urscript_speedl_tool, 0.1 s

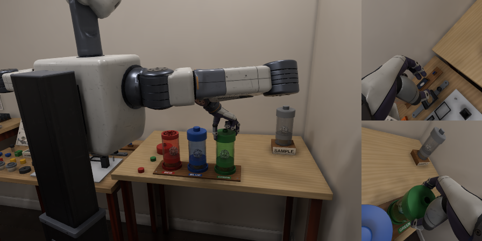R 169 391 1008, 1 100 2, 91 -1 41, 81, tips 11 2 124, 24 97 125, 5 98 125, -11 43 56, -22 42 51. L -408 297 1322, 1 100 1, -49 2 -87, 32, tips 15 -24 124, 24 -70 125, 6 -70 125, -10 -40 66, -22 -39 60. Base. Camera 1391, -1 30 95, 100 5 0

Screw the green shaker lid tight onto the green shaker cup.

speedl(in_tool([0.000, 0.000, 0.000, 0.03, 0.02, 2.08]), a=5) # right
rq_move(80) # right
set_thumb([0.000, 0.000, 0.000]) # right
set_index([0.000, 0.000, 0.000]) # right
set_middle([0.000, 0.000, 0.000]) # right
set_ring([0.000, 0.000, 0.000]) # right
set_little([0.000, 0.000, 0.000]) # right
speedl(in_tool([0.000, 0.000, 0.000, 0.00, 0.00, 0.00]), a=5) # left
rq_move(172) # left
set_thumb([0.000, 0.000, 0.000]) # left
set_index([0.000, 0.000, 0.000]) # left
set_middle([0.000, 0.000, 0.000]) # left
set_ring([0.000, 0.000, 0.000]) # left
set_little([0.000, 0.000, 0.000]) # left
set_base([0.000, 0.000, 0.00])
